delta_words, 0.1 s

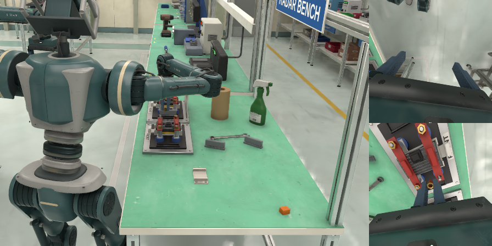R -64 633 1668, 1 100 0, -99 1 11, 13. L -565 457 1639, 0 100 0, -97 0 22, 110. Base. Camera 1619, 1 39 92, 100 -3 0

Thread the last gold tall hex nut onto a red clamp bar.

R left 18 down 6 away 12 ccw 9 close 13 L right 0 B500500500
